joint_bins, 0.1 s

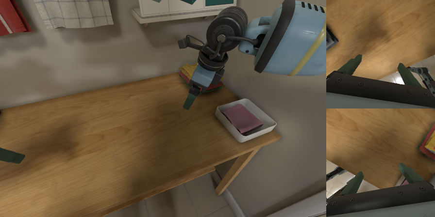R joints 127 29 -94 91 -85 77 -3, 570 -95 213, 18 18 -97, 90 -43 9, 102. L joints 111 89 -71 137 87 -89 29, 374 380 208, 28 2 -96, -31 -94 -11, 102. Torso joints 414. Base. Head 0 45. Camera 191 0 523, 71 0 -71, 0 -100 0

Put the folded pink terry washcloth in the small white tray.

128 125 129 129 128 127 127 243 128 129 129 129 128 127 129 244 128 128 128 128 128 128
